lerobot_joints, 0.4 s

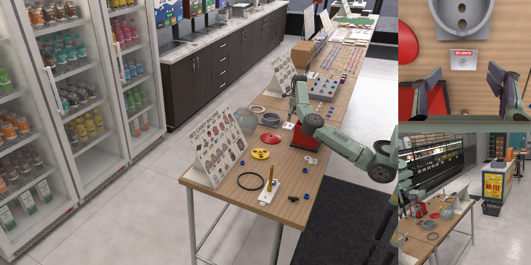R joints 8 103 80 60 87 105 -65, 734 -393 80, 6 0 -100, -6 -100 -1, 94. Torso joints 567. Base. Camera 410 1304 998, 43 -73 -53, -87 -49 -3
{"j1.pos": 7.7, "j2.pos": 103.4, "j3.pos": 79.5, "j4.pos": 60.0, "j5.pos": 86.8, "j6.pos": 104.5, "j7.pos": -65.4, "grip.pos": 79, "t1.pos": 566.6, "forward.pos": 0.0, "left.pos": 0.0, "turn_left.pos": 0.0}

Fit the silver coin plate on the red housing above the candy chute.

{"j1.pos": 8.3, "j2.pos": 102.1, "j3.pos": 79.7, "j4.pos": 55.8, "j5.pos": 85.5, "j6.pos": 105.2, "j7.pos": -62.1, "grip.pos": 79, "t1.pos": 566.5, "forward.pos": -0.3, "left.pos": 0.0, "turn_left.pos": 0.0}
